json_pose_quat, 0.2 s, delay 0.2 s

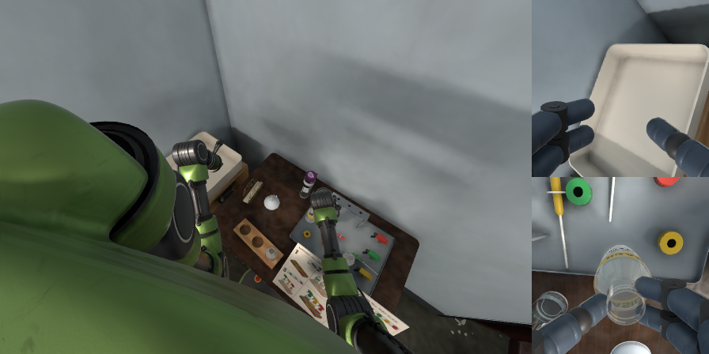R 515 6 166, 0 0 -100, -100 -4 0, 18, tips 0 -16 145, 12 19 146, -12 18 146. L 399 482 411, 46 63 -63, 14 -75 -65, 40, tips 0 29 145, 12 -28 146, -12 -27 147. Base. Camera 92 35 1043, 45 26 -86, 50 -87 0
{"right": {"position": [0.515, 0.006, 0.166], "rotation": [0.001, 0.721, -0.693, -0.001], "gripper": 0.018, "thumb": [0.000, -0.016, 0.145], "index": [0.012, 0.019, 0.146], "middle": [-0.012, 0.018, 0.146]}, "left": {"position": [0.399, 0.482, 0.411], "rotation": [0.353, -0.902, 0.018, -0.249], "gripper": 0.040, "thumb": [0.000, 0.029, 0.145], "index": [0.012, -0.028, 0.146], "middle": [-0.012, -0.027, 0.147]}, "base": [0.000, 0.000, 0.000]}

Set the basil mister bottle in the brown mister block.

{"right": {"position": [0.483, 0.051, 0.221], "rotation": [0.001, 0.773, -0.635, 0.000], "gripper": 0.003, "thumb": [0.000, 0.004, 0.136], "index": [0.012, 0.001, 0.140], "middle": [-0.012, 0.004, 0.140]}, "left": {"middle": [-0.012, -0.028, 0.146]}}
